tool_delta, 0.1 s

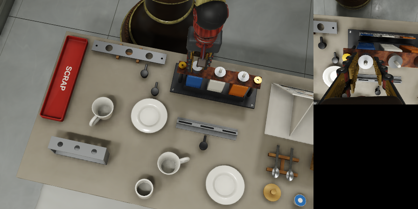R 135 1054 523, 0 100 0, 99 0 -10, 34. Camera 1221, 0 94 34, 100 0 0

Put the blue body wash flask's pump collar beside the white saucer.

R500500484500500500494
